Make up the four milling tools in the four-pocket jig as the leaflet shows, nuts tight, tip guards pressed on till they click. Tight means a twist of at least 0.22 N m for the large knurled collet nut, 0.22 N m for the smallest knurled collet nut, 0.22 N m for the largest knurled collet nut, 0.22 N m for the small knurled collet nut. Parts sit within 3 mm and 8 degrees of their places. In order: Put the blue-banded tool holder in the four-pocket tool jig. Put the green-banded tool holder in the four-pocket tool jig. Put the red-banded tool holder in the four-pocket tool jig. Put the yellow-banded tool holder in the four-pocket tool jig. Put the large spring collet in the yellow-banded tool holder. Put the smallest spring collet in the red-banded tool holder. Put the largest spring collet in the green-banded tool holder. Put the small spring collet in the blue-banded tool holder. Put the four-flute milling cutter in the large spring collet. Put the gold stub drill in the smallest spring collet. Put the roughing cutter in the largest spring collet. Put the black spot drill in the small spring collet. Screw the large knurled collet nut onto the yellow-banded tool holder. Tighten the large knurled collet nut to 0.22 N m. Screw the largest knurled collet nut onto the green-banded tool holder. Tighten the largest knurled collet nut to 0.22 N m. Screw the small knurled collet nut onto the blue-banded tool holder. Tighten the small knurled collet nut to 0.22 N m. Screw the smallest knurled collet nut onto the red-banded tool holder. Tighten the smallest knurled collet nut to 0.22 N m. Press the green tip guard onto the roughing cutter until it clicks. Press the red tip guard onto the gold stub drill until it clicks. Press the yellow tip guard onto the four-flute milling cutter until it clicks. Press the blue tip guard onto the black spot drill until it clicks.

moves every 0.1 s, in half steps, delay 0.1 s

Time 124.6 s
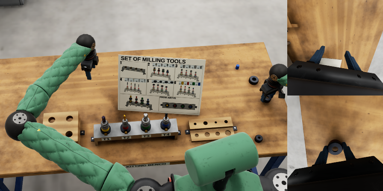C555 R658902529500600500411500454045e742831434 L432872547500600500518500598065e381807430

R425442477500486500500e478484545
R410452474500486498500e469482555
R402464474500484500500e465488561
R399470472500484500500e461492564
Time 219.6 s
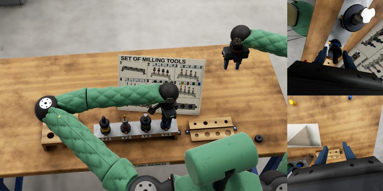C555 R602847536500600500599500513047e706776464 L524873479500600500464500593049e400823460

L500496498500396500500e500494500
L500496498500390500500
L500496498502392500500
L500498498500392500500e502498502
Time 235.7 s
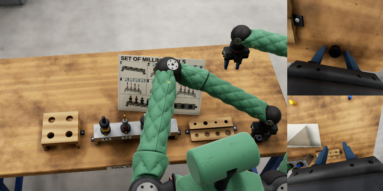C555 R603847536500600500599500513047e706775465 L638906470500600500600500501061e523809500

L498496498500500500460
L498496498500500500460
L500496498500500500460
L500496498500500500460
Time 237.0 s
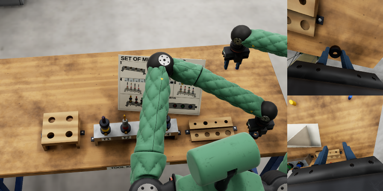C555 R603847536500600500599500513047e706776465 L628893469500600500599500516036e514802499

L395464483498468500500
R500498498 L395466483498468502500
L397466483500468502500e406470487
L399466482500468500500e401470482
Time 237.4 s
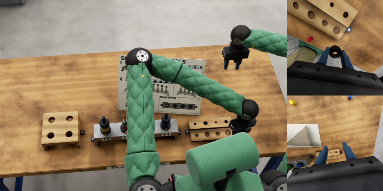C555 R603847536500600500599500513047e706776464 L605885465500600500592500539036e493794498

L397466483498468500500e396478479
L395468485498468502500e394480475
L394466489500468502500e390480468
L395466491500468502500e387486462
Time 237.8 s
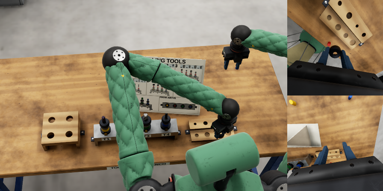C555 R603847536500600500599500513047e706776464 L583878462500600500579499561036e470786493

L395466493498468500500e383488453
L395466495498468500500e382488445
L396466499500468502500e383492440
L394466501500468502500e382496432
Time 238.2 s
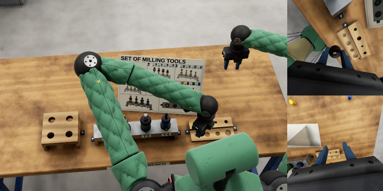C555 R603847536500600500599500513047e706776464 L560871461501600500562500578036e444781482

L395466503498468500500e380502423
L394466508500468500500
L396468511500470502500
L399466513498468502500
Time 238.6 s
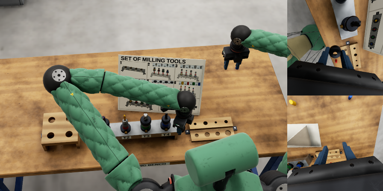C555 R602847536500600500599500513047e706776464 L537864462501600500541499591036e418780464

L399466515500468502500e401520405
L396466519500468502500e406524399
L398466519500468500500e419530401
L396466521500468500500e423536400
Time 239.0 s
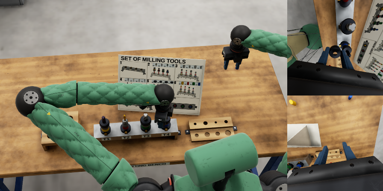C555 R602847536500600500599500513047e706776464 L515857466500600500518500598036e395784442

L398466521500468502500e434538408
L396466521500468502500e442540409
L400470521500468502500e452540417
L402478520498470502500e460542428
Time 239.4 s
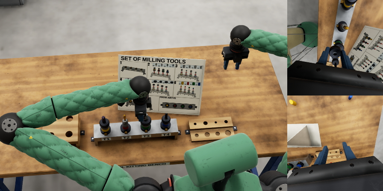C555 R602847536500600500599500513047e706776464 L492851471501600500494500600036e379792419

L418500519498472502500e470540447
L445526512500476502500e482532469
L471538507500484502500
L492534501
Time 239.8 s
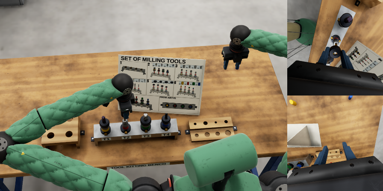C555 R602847536500600500599500513047e706776464 L476853474500600500474500597036e372801405

L502522500500498500500
hold
hold
hold
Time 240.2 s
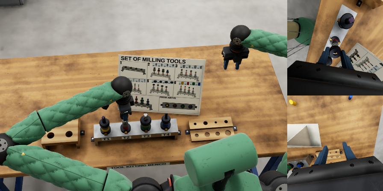C555 R602847536500600500599500513047e706776464 L476858474500600500473501596036e371803404

hold
hold
L504496497
hold
L504496497
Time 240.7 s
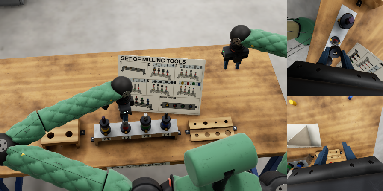C555 R602847536500600500599500513047e706776464 L476858474500600500473501596036e371803404

hold
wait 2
L502502500
L502506500
L504508499
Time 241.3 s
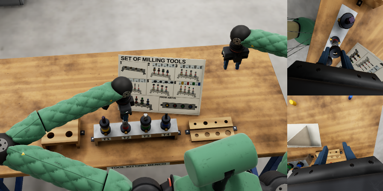C555 R602847536500600500599500513047e706776464 L476858474500600499473501596036e371803404

L504508497
L502506498
L502506498
L502508498
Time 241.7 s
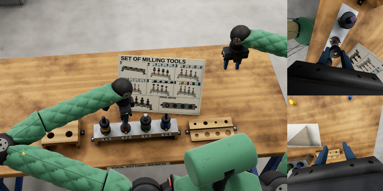C555 R602847536500600500599500513047e706776464 L476861475500600500473501596036e371804405

L502508498
L502508498
L502508498
L502506498
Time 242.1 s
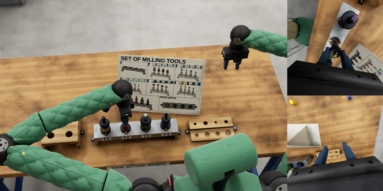C555 R602847536500600500599500513047e706776464 L476863474500600499473501596036e371805405

L502506498
L504508499
L504508499
L502508498
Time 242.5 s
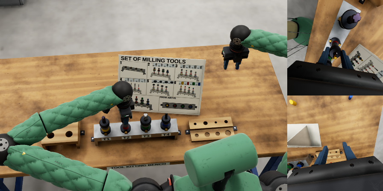C555 R602847536500600500599500513047e706776464 L476866475500600500473500596036e371806405

L501506496
L502506498
L502508498
L502508498
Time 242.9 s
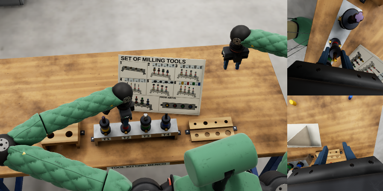C555 R602847536500600500599500513047e706776464 L476868475500600500473501596036e371807405

L502506498
L502496498
hold
hold
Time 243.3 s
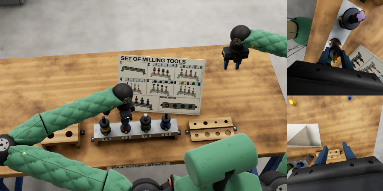C555 R602847536500600500599500513047e706776464 L476869474500600500473500596036e371807405

hold
hold
hold
L502496498500544502500
L502496500500586502500
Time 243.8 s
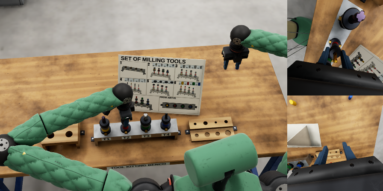C555 R602847536500600500599500513047e706776464 L476869474500600500477500597036e371807405

L502496500500600500500e502500510
L502496500500600500500
L502496498502604500500e503500507
L502496500502602500500
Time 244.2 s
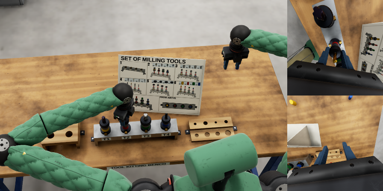C555 R602847536500600500599500513047e706776464 L476869475500600500551500586036e371808406

L502496500500602500500
L502496500500602500500e502500510
L502496498502600500500
L502498498502600500500
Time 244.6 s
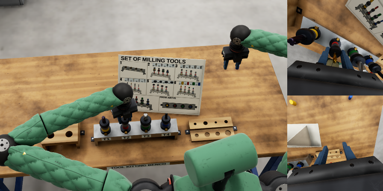C555 R602847536500600500599500513047e706776464 L476869475500600500597500525036e371809406

L502496498500602500500e504502511
L502496500500602500500
L502498498500600500500e504498509
L504498497502602500500
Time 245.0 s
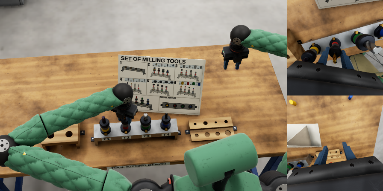C555 R602847536500600500599500513047e706776464 L476869475500600500587500450036e371810406

L504498497500600500500
L502498498500600500500e504500509
L502498498500602500500
L502498498500602500500
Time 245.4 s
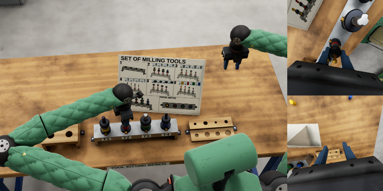C555 R602847536500600500599500513047e706776464 L476869475500600500527500404036e371810406

L502498498500602500500e501500508
L502498498500600500500
L502498498500602500500
L502498498500602500500e501500508
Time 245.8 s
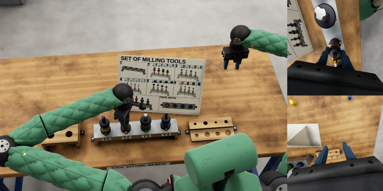C555 R602847536500600500599500513047e706776464 L476869475500600500452500412036e371811406

L502498498500602500500
L502498498500602500500
L502498498500600500500e502504510
L502498498500602500500
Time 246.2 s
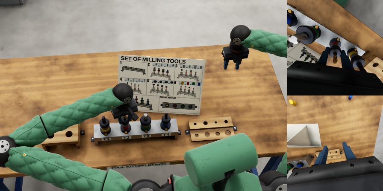C555 R602847536500600500599500513047e706776464 L476869475500600500404500472036e371812406

L502498498500600500500e499500506
L500498498500602500500
L500498498500602500500
L500498498500594500510e501502508
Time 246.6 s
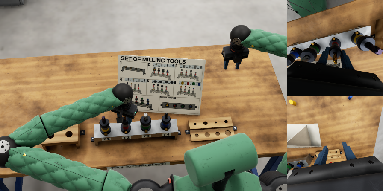C555 R602847536500600500599500513047e706776464 L476869475500600500412500547036e370813406

L502498498500558502509
L502498498500522502500
hold
hold
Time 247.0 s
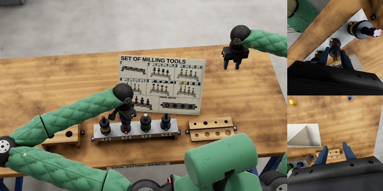C555 R602847536500600500599500513047e706776464 L476869475500600500435500576036e370813406

hold
L502498498500492500500
L502496498500452500500
L502496498500412500500e501496506
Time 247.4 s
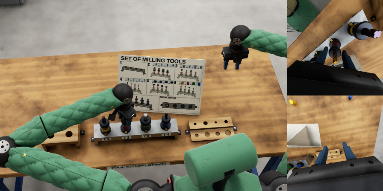C555 R602847536500600500599500513047e706776464 L476869474500600500429500570045e370813406

L502496498500396500500
L502496498502392500500e505492507
L502498498502390500500
L502496498500392500500
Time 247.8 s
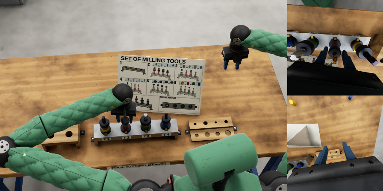C555 R602847536500600500599500513047e706776464 L476869474500600500400500499045e370812406

L502498500500390500500e504496511
L504498499500392500500
L504496497500392500500
L502496498500392500500e501494506
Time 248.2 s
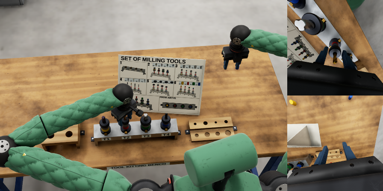C555 R602847536500600500599500513047e706776464 L476869474500600500434500425045e370812406

L502496498500392500500
L502496498500390500500
L502498498500390500500e504496509
L502498500500392500500
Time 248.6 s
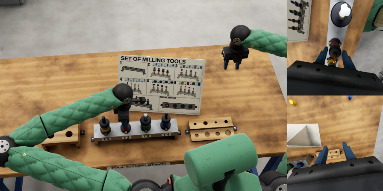C555 R602847536500600500599500513047e706776464 L476869474500600500511500401045e371811406

L502496500500392500500e504494509
L502496498500392500500
L504496497500394500500e501492506
L504498497500392500500
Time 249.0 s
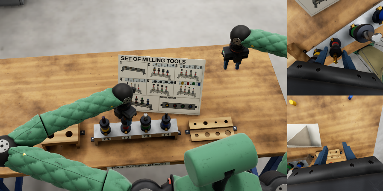C555 R602847536500600500599500513047e706776464 L476869475500600500581499441045e371811406

L502496498500392502500
L502496498500392502500e504494511
L502498498500394500500
L502498498500390500500e503492507
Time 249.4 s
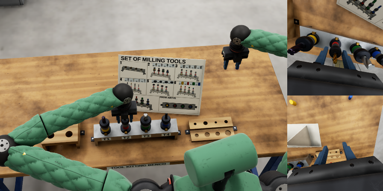C555 R602847536500600500599500513047e706776464 L476869475500600500598500520045e371810406

L502498498500390500500
L504496499500390500500
L504496497500390500500e504492509
L502496498500392500500
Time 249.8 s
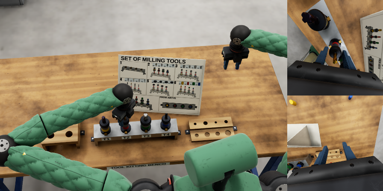C555 R602847536500600500599500513047e706776464 L476869475500600500551500586045e371809406

L502496498500390500500
L502498498500398500500e506494511
L502498500500438500500
hold
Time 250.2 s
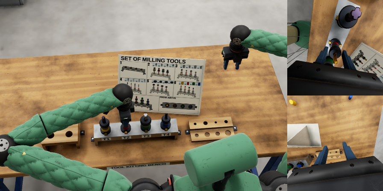C555 R602847536500600500599500513047e706776464 L476869475500600500477500597045e371808405

L502496498
L502496498500500502460
L502496498500500502460
L504498497500500500460
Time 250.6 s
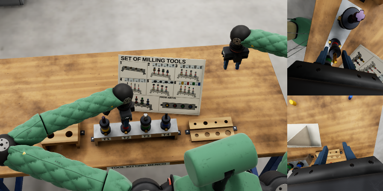C555 R602847536500600500599500513047e706776464 L476869475500600500474500596036e371808405

L502498498500500500490
L502498498500500500490
L502496498500500500490
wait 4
L502498498500546500500
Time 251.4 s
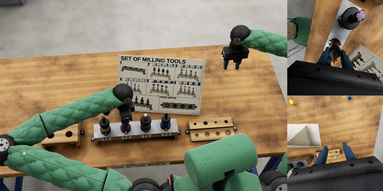C555 R602847536500600500599500513047e706776464 L476869475500600501474499596036e371808405

L502498498500592500500e504500509
L502498498498608500500
L502498498498612500500
L502498498500608500500e504498509
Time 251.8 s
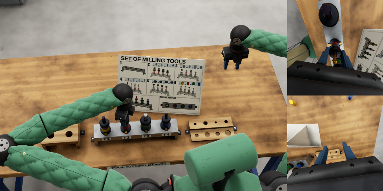C555 R602847536500600500599500513047e706776464 L476869475500600500538500593036e371808405

L502498498500608500500
L502498498500610502500
L502498498500608502500e502502512
L501498496500608500500
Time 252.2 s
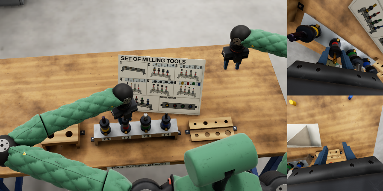C555 R602847536500600500599500513047e706776464 L476869475500600500594500534036e371809406

L501498496500610502500e504500511
L501498496500608502500
L502498498500610502500e505500513
L500498498500608502500
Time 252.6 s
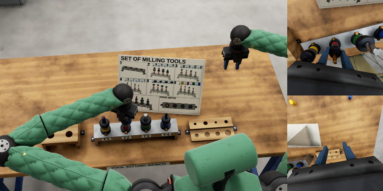C555 R602847536500600500599500513047e706776464 L476869475500600500588500453036e371810406

L500498498500610500500e504500509
L500498498500608502500
L500498498500608502500
L500498498500610502500e502502510
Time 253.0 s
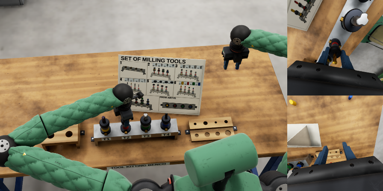C555 R602847536500600500599500513047e706776464 L477869475500600500524500403036e371811406

L500498498500606500500
L500498498500606500500e504500509
L500498498502610502500
L500498498502608502500
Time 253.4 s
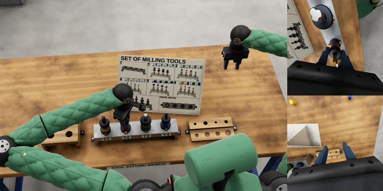C555 R602847536500600500599500513047e706776464 L476869474500600500445500416036e371811406

L500498500500608500500e501498508
L500498500500608500500
L502498498500610500500
L502498498502608500500e504504509
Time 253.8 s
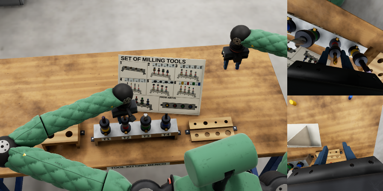C555 R602847536500600500599500513047e706776464 L476869474500600500401500485036e370812406

L502498500500608500500
L502498500500610500500
L502498498500600500510e504502509
L502498498500562500509
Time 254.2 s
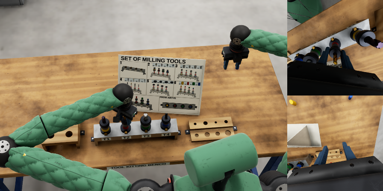C555 R602847536500600500599500513047e706776464 L476870475500600500422500562036e370813407

L502498498500522500500
hold
L502496498500492500500
L504496497500452500500
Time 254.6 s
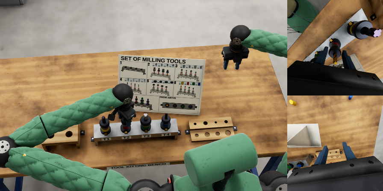C555 R602847536500600500599500513047e706776464 L476870475500600500434500575045e370813406

L504496497500412500500e504494509
L502498500500396500500
L502496500502394500500e503496507
L502496498500390500500
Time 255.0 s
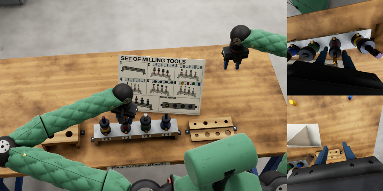C555 R602847536500600500599500513047e706776464 L476870475500600500402500520045e370813406

L502496498500392500500e506494511
L502498498500392500500
L502496498500390500500e503494507
L502498498500390500500
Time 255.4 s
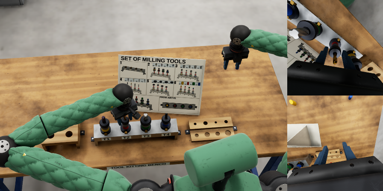C555 R602847536500600500599500513047e706776464 L476870475500600500420500441045e370812406

L502496498500392500500
L502496498500394500500e503492507
L502498498500390500500
L504496497500394500500
